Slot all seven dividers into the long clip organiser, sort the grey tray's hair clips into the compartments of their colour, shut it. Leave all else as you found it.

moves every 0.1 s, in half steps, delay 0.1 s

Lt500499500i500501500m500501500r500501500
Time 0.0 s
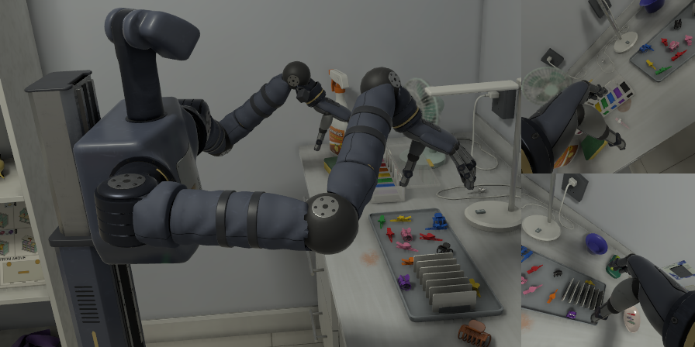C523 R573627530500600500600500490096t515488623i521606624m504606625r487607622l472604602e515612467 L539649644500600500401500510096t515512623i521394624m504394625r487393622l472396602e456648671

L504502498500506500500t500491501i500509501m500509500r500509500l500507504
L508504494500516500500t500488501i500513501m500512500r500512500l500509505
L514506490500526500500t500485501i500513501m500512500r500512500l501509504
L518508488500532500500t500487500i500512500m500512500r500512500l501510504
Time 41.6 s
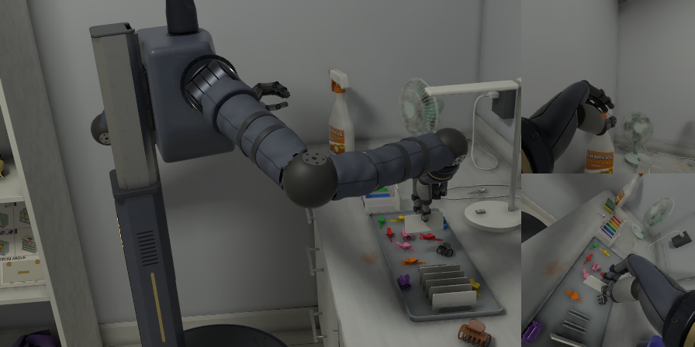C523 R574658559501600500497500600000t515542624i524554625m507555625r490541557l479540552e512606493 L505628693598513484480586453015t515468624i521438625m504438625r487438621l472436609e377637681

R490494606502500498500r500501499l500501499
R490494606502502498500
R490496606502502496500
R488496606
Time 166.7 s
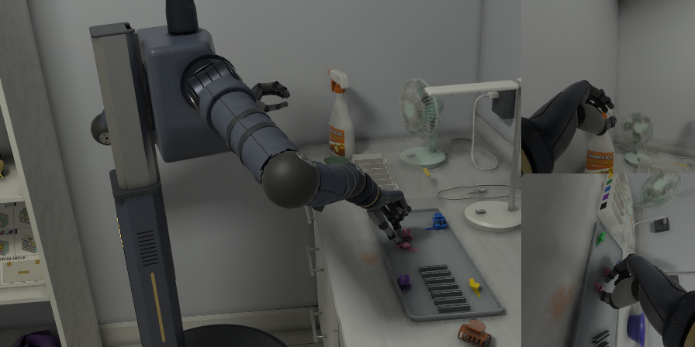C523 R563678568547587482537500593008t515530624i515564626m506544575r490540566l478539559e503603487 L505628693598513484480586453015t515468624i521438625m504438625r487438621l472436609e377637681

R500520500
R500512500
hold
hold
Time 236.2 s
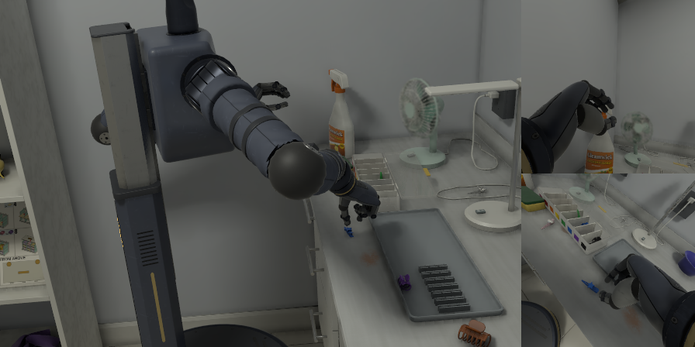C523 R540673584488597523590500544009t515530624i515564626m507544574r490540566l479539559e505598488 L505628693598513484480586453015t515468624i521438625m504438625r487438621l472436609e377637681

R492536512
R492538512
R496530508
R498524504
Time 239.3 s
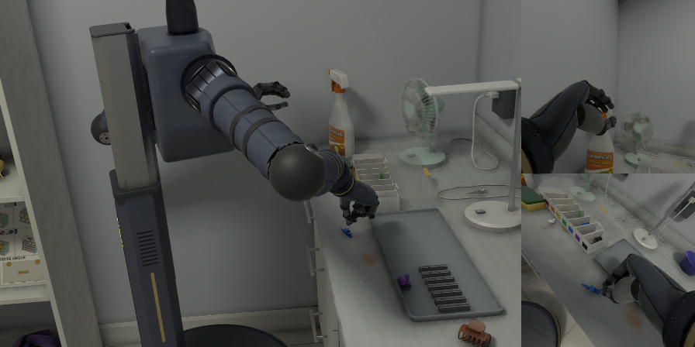C523 R540673584488597523590500544000t515537625i516553626m507543573r490541564l479540558e505599488 L505628693598513484480586453015t515468624i521438625m504438625r487438621l472436609e377637681

Ri499505498l500500501
Rr500499501
hold
hold
Ri500501500
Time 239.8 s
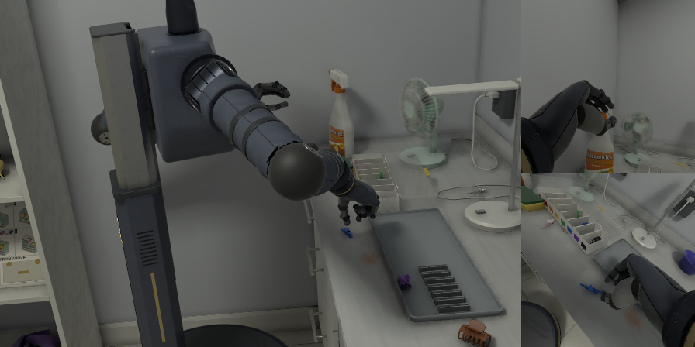C523 R540673584489597524590500543008t515530624i515563625m507544574r490540566l478540559e505599488 L505628693598513484480586453015t515468624i521438625m504438625r487438621l472436609e377637681

hold
R500500500500496500500
R500496498500488500500
R502494498500484500500
R502492498500480498500
R500496498500482498500
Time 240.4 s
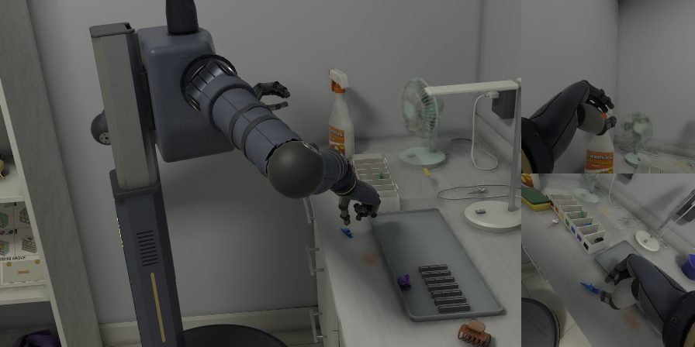C523 R540672584487597523587500549008t515530624i515564625m507544574r490540566l478540559e505598487 L505628693598513484480586453015t515468624i521438625m504438625r487438621l472436609e377637681

R500504498500488500500
R500510498500492502500
hold
R500502500
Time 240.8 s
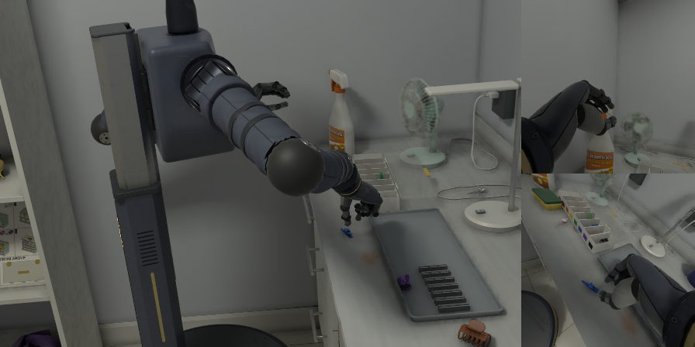C523 R540673583485597521581500558008t515530624i515564625m507544574r490540566l478540559e505597487 L505628693598513484480586453015t515468624i521438625m504438625r487438621l472436609e377637681

hold
hold
hold
R494518506
R490534512
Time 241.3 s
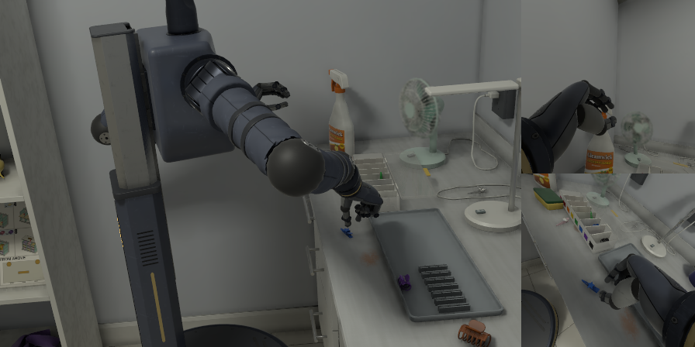C523 R540673583485597521581500558008t515530624i515564625m507544574r490540566l478540559e505597487 L505628693598513484480586453015t515468624i521438625m504438625r487438621l472436609e377637681

R492536510
R496528506
R496524504e510510508
R498522502
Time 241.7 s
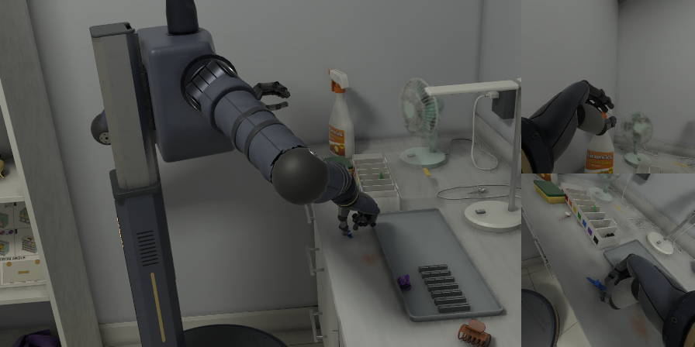C523 R538681585485596521581500558008t515530624i515564625m507544574r490540566l478540559e507602489 L505628693598513484480586453015t515468624i521438625m504438625r487438621l472436609e377637681

hold
R500504500
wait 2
Rt500504500i500496500
hold
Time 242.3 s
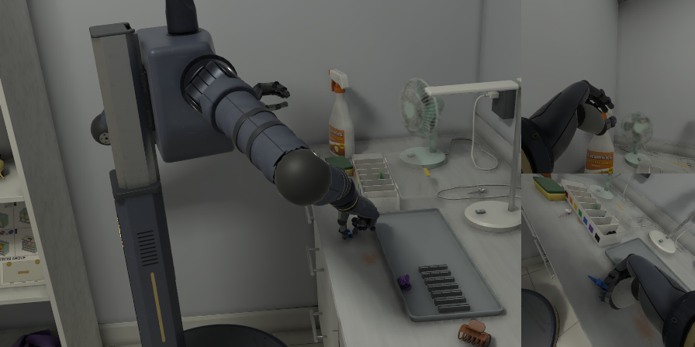C523 R538683586485597521581500558008t515530624i515564625m507544574r490540566l478540559e508602490 L505628693598513484480586453015t515468624i521438625m504438625r487438621l472436609e377637681

Ri500496500
Rt500504500i501495500
hold
Rt500504500i501495500
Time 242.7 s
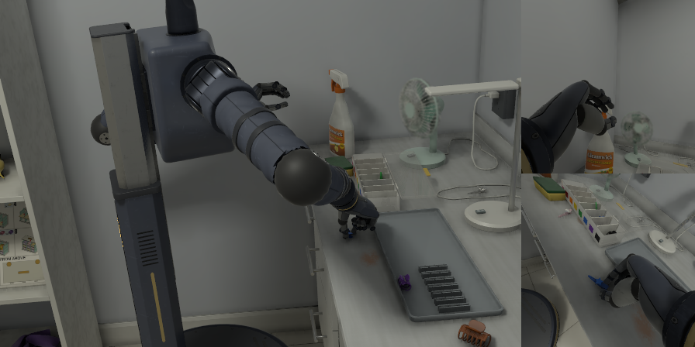C523 R538683586485597521581500558002t515534624i516559625m507544574r490540566l478540559e508602490 L505628693598513484480586453015t515468624i521438625m504438625r487438621l472436609e377637681

Rt500505500i500495500
Rt500502499i500498499
R500498500t501506498i501495498m500500498r500500499l501500499
R500490500t500507497i501494497m500500497r500500497l501500497
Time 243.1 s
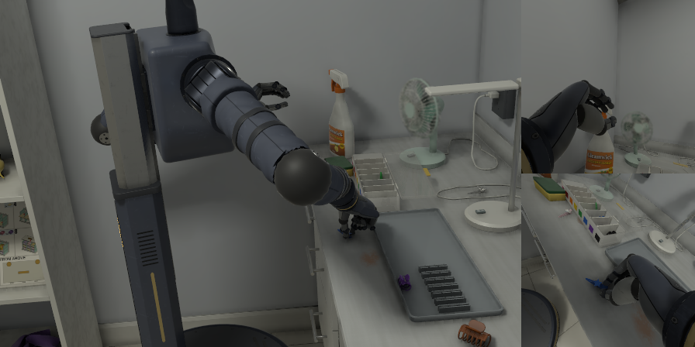C523 R538682586485597521581500558000t515535625i516555626m507544574r490540566l478540559e508602490 L505628693598513484480586453015t515468624i521438625m504438625r487438621l472436609e377637681

R500480500t500507498i501494498m500500497
R500472500t500504499i500496499m500500497r500500497l500500498
R500470500m500500497r500501497l500500498
R500468500m500500497l500501498
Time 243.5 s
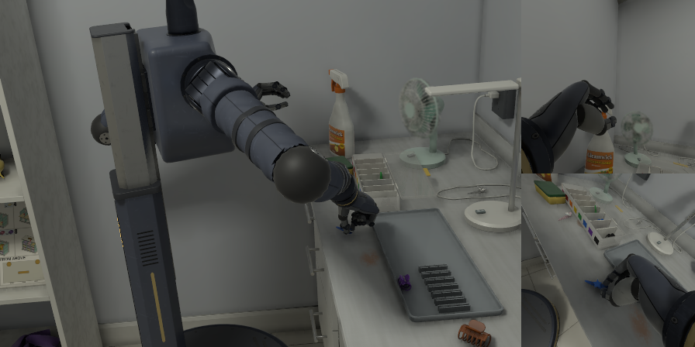C523 R538679586485597521581500558000t515536624i516555625m507544571r490540563l479540557e507601489 L505628693598513484480586453015t515468624i521438625m504438625r487438621l472436609e377637681

R502474500
R500486500
hold
R500500500
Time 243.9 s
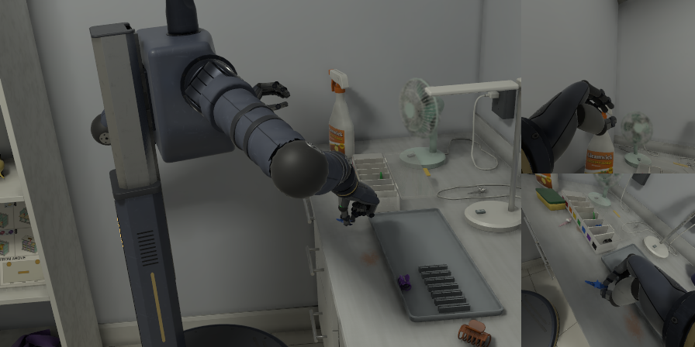C523 R538674586485597521581500558000t515536624i516555626m507544568r490541561l479541555e506598488 L505628693598513484480586453015t515468624i521438625m504438625r487438621l472436609e377637681

hold
R500510500
R500526500
R500534500
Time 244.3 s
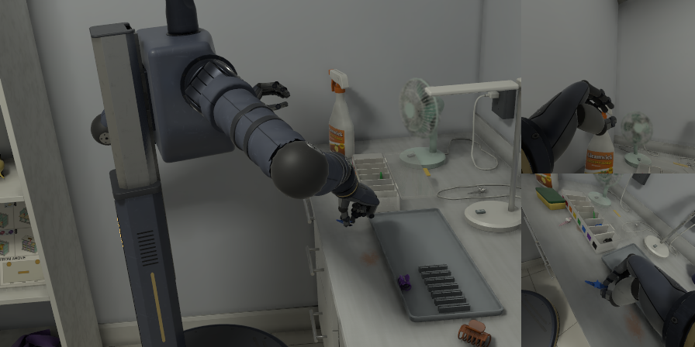C523 R538675586485597521581500558000t515536624i516555626m507544568r490541561l479541555e506598488 L505628693598513484480586453015t515468624i521438625m504438625r487438621l472436609e377637681

R500530500
R500524500
R500518500
R500512500
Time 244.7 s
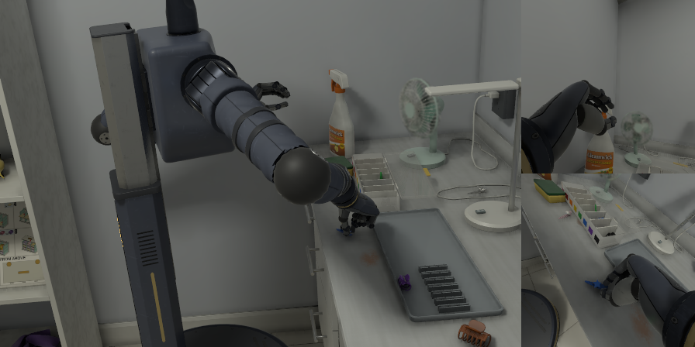C523 R538681586485597521581500558000t515536624i516555626m507544568r490541561l479541555e507602489 L505628693598513484480586453015t515468624i521438625m504438625r487438621l472436609e377637681

hold
hold
hold
R500498500t501502499i501498499
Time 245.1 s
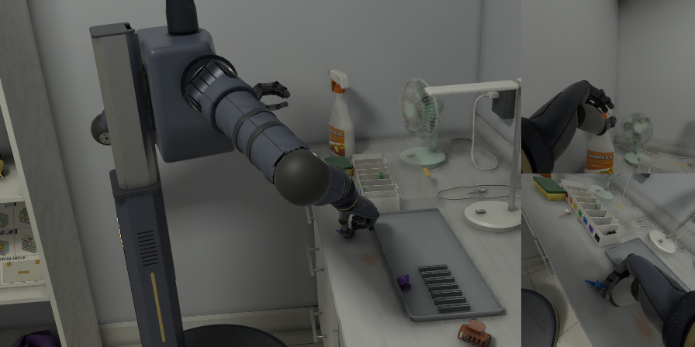C523 R538682586485597521581500558000t515536624i516555626m507544568r490541561l479541555e508603490 L505628693598513484480586453015t515468624i521438625m504438625r487438621l472436609e377637681

R500496500t501500500i500499500
R500496500t500499500i500502500
Rt499497500i499503500
Rt499496500i499504500
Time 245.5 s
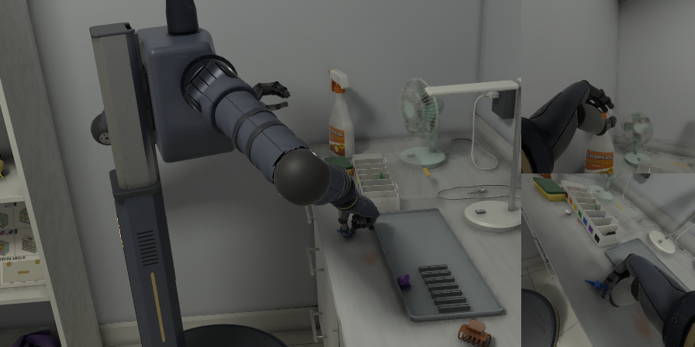C523 R538682586485597521581500558001t515534624i516557626m507544568r490541561l479541555e507602490 L505628693598513484480586453015t515468624i521438625m504438625r487438621l472436609e377637681

Rt500495500i499507500m500500502r500500501l500500501
Rt500498500m500499503r500500502l500500502
Rt501499500m500499504r500500503
R500496500l500500502
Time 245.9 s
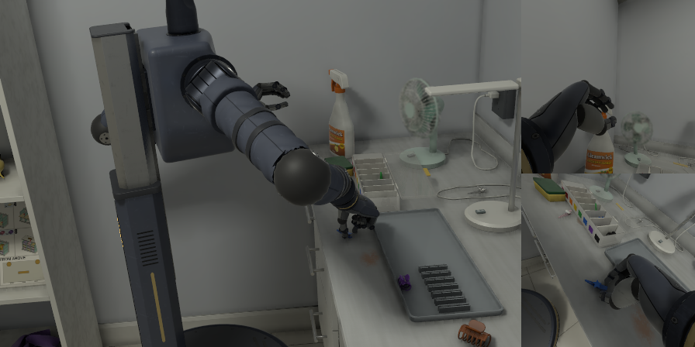C523 R538682586485597521581500558008t514530624i515563626m507543570r490541562l478541556e507602490 L505628693598513484480586453015t515468624i521438625m504438625r487438621l472436609e377637681

R504482496m500500502r500500502
R506466492m500501502r500500502
R506458490l500499501
R506462492r500500502
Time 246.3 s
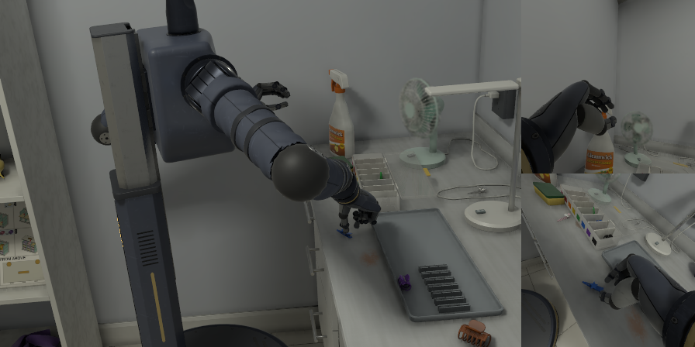C523 R539677584485597521581500558009t515530624i515564626m507543573r490541565l478540558e507600489 L505628693598513484480586453015t515468624i521438625m504438625r487438621l472436609e377637681

R504478496
Rl501500501
hold
Rl501500501
R500500500
